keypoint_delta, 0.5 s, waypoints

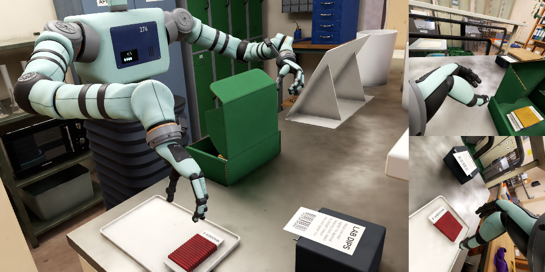R -69 340 484, -18 97 -16, 69 1 -72, 70, tips 13 -2 105, 18 81 106, 3 80 105. L 222 274 958, -54 62 -57, -74 -2 67, 30, tips 13 -18 105, 18 -61 105, 4 -60 105. Base. Camera 456, -4 39 92, 100 9 0

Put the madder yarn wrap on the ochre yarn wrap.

R503506493501501497501499497t500500500m500500500 L500500501496499502503500496t500501500i500499500m500500500 B500500500
